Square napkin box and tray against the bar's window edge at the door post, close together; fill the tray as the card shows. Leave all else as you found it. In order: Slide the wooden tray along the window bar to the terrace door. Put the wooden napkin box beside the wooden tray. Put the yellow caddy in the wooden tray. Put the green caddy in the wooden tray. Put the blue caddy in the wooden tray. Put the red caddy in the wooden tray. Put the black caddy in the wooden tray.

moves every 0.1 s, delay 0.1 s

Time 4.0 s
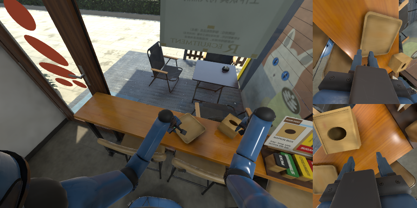C547 R632667346515598513565500424062e582641278 L533670355536590524575457550020e469647280

hold
hold
R503501511 L500511504
R509502522 L504523507
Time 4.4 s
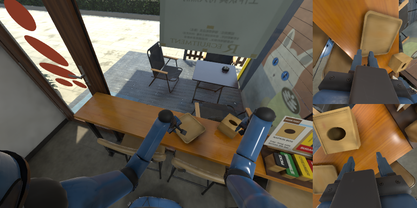C547 R633667346515598513565500424062e583641277 L533671355536590524575457550020e470647280

R514504532 L507534510
R517506538 L508541512
R515510535 L508540512
R511514526 L507534510
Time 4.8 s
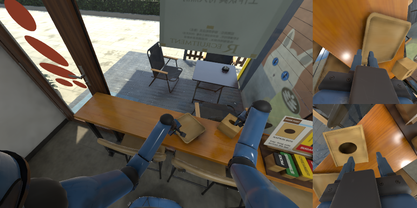C547 R638669361515598512565500424062e587634287 L535687360535590524575457551020e469647281

R506519514 L506526507
R504522506 L506517504
R504521503 L504508501
R505517503
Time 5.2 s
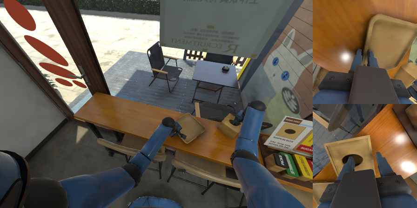C547 R641678366515598512565500424062e590629292 L538696363535590524575457550020e472646283

R504511502
L501502500499500500500
hold
hold
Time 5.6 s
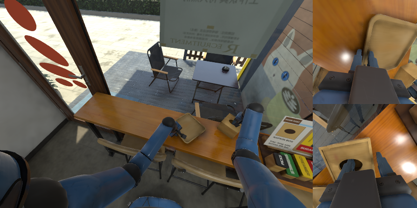C547 R643682367515598513565500424062e591628293 L538696363535590524575457551020e472645284

hold
hold
R501500501
hold
hold
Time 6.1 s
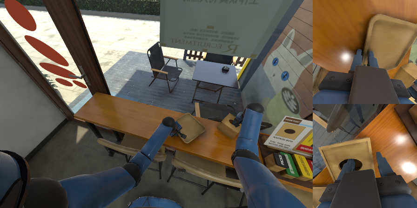C547 R643682367515598513565500424062e591628293 L538696363535590524575457551020e472645284

R501501500
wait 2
R501500501500500500460 L501502499500500500480
R501500501500500500460
R500500500500500500460
R500500500
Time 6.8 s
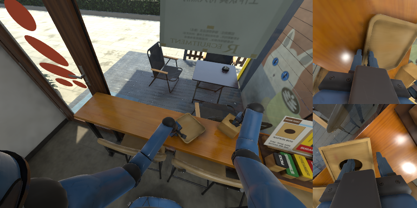C547 R643682367515598513565500424060e591628293 L538696363535591524575457551020e472645284

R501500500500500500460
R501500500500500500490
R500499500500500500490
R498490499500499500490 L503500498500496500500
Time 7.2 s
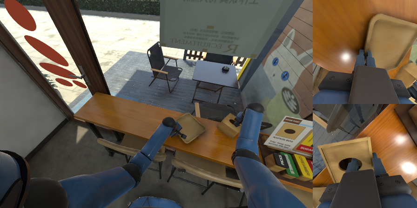C547 R643682367515598512565500424041e591628293 L538697363535591524575458551009e472645284

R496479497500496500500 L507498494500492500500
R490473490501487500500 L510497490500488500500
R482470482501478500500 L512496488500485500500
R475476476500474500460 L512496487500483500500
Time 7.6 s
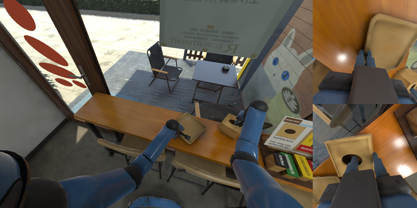C547 R639673364514598515575500434044e589630290 L541696360530591528567459561009e473646281

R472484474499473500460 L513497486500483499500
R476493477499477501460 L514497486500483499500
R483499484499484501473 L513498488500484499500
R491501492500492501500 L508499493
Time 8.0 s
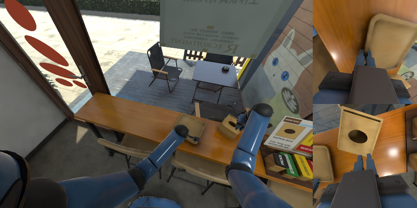C547 R629667355508598519593500464006e585638282 L547696354522591534548460578009e477646279

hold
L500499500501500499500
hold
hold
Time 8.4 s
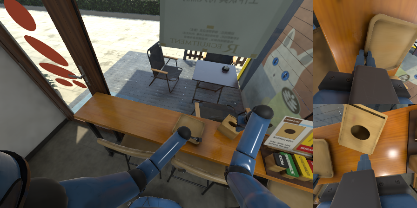C547 R628667353506598519595500468000e583640280 L548696353521591535545459580009e478645278

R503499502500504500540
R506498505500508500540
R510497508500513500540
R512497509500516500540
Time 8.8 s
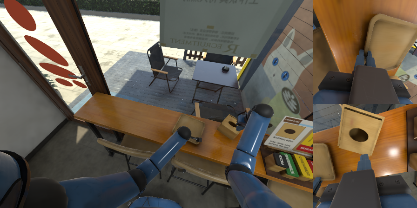C547 R630666355508598519592500461000e584639282 L549696353521591535545459580009e478646278

R513497510500517500540
R513497510500517500540
R512496510500517500540
R511497510500516499540
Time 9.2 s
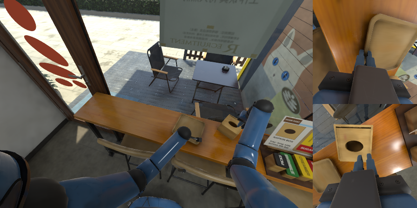C547 R635666359511598516581500441013e587635286 L549696353521591535545459580009e478645278

R509498507500513499534
R507498505500509500500
R504498502500505500500
hold
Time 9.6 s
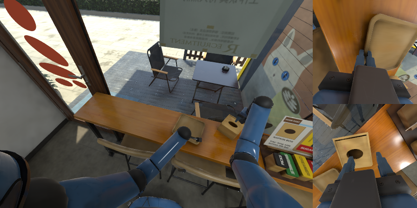C547 R639665362515598513567500426062e589631290 L549696353521591535545459580009e478645278

hold
hold
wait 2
R498499500
hold
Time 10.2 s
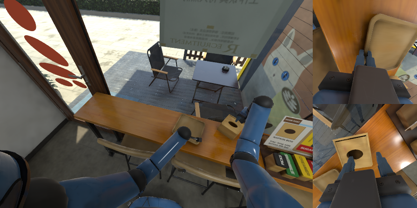C547 R639664363515598513566500425062e589630290 L549696353521591535545459580009e478646278

hold
hold
R499508498
R499518498
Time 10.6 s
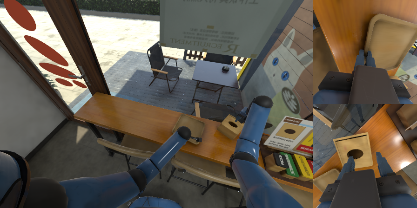C547 R639665363515598513566500425062e589630291 L549696353521591535545459580009e478646278

R500524499
R501525501
R502524502
R504520503
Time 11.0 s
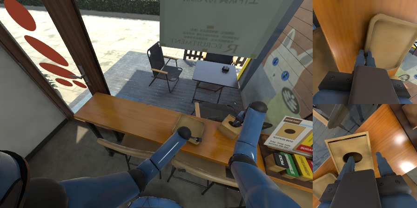C547 R639674362515598513566500425062e588632289 L549696353521591535545459580009e478646278

R506514505
R507510506
R505505503
hold
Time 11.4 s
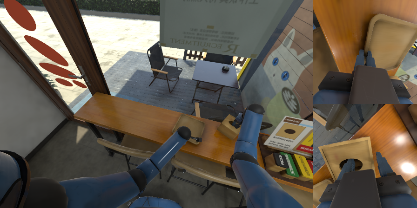C547 R641682365515598513566500425062e589631290 L549696353521591535545459580009e478646278

hold
R499499500
R499498500
R498490498
R497480497
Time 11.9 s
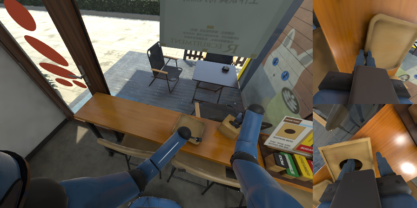C547 R642682365515598513566500425062e589630290 L549696353521591535545459580009e478646278

R496471496
R496467496
R498471498500499500500
R500479501
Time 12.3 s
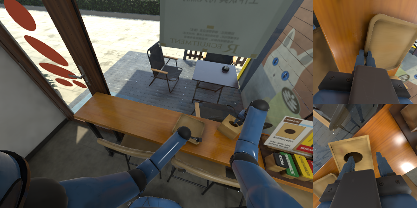C547 R640670364515598513566500425062e589631290 L549696353521591535545459580009e478646278

R501489501
R501496500
hold
hold
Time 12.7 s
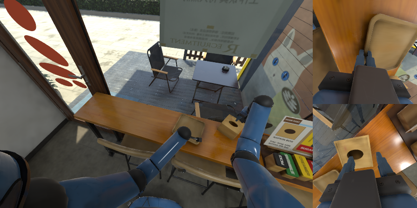C547 R640665364515598513567500426062e590629291 L549696353521591535545459580009e478646278

R499508498
R498518498
R499524499
R501525500
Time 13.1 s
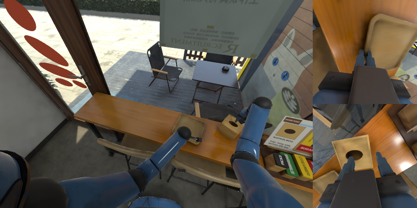C547 R640668364515598513567500426062e589630291 L549696353521591535545459580009e478646278

R503523502
R504520504
R506515506501500500500
R507510506
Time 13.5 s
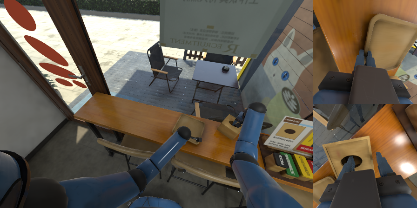C547 R641679365515598513567500426062e589630290 L548696353521591535545459580009e478646278

R505505503
hold
hold
hold
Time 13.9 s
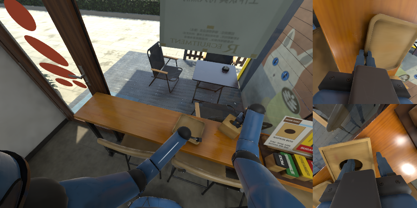C547 R643682366515598514567500426062e591629292 L549696353521591535545459580009e478646278

R498489498
R496479497
R495471496
R496467496
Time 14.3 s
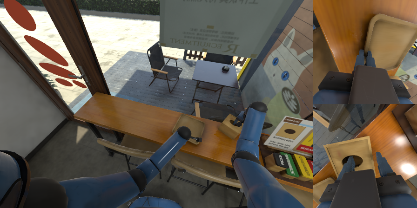C547 R642676366515598514567500426062e590629291 L548696353521591535545459580009e478645278

R499471498
R501479500499499500500
R502489500
R501496500
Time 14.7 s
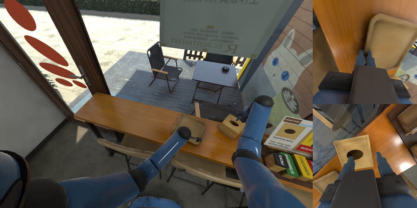C547 R642666365515598514567500426062e591628292 L549696353521591535545459580009e478646278

hold
hold
R499508498
R498518498
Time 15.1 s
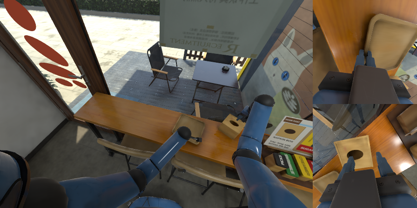C547 R642665365515598513568500426062e591628292 L549696353521591535545459580009e478646278

R499524499
R501525501
R503523502
R504520503
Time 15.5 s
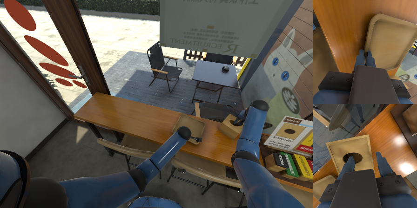C547 R642676365515598513568500426062e590629291 L549696353521591535545459580009e478646278

R506514505
R507509506
R505505504
hold
